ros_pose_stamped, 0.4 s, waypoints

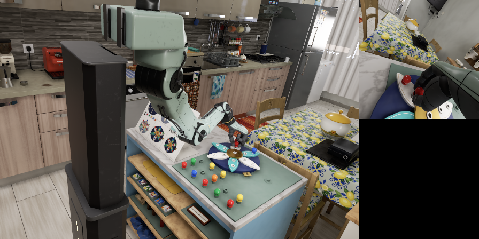R 772 215 71, 4 -3 -100, 89 -45 5, 12, tips 19 40 148, 31 71 150, 8 72 150, -14 51 67. Base. Camera -307 -632 812, 55 72 -43, 82 -56 11
pose: {position: {x: 0.7716, y: 0.2154, z: 0.0715}, orientation: {x: 0.852, y: 0.522, z: 0.010, w: 0.022}}
gripper: {position: 0.0123}
thumb: {thumb_x: 0.0194, thumb_y: 0.0401, thumb_z: 0.1484}
index: {index_x: 0.0306, index_y: 0.0713, index_z: 0.1496}
middle: {middle_x: 0.0079, middle_y: 0.0718, middle_z: 0.1497}
ring: {ring_x: -0.0135, ring_y: 0.0513, ring_z: 0.0674}
base: {forward: 0.0000, left: 0.0000, turn_left: 0.000}

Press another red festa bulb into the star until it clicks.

pose: {position: {x: 0.7720, y: 0.2162, z: 0.0650}, orientation: {x: 0.852, y: 0.523, z: 0.011, w: 0.022}}
gripper: {position: 0.0006}
thumb: {thumb_x: 0.0206, thumb_y: 0.0554, thumb_z: 0.1433}
index: {index_x: 0.0293, index_y: 0.0643, index_z: 0.1474}
middle: {middle_x: 0.0073, middle_y: 0.0637, middle_z: 0.1457}
ring: {ring_x: -0.0135, ring_y: 0.0505, ring_z: 0.0680}
base: {forward: 0.0002, left: 0.0000, turn_left: 0.001}
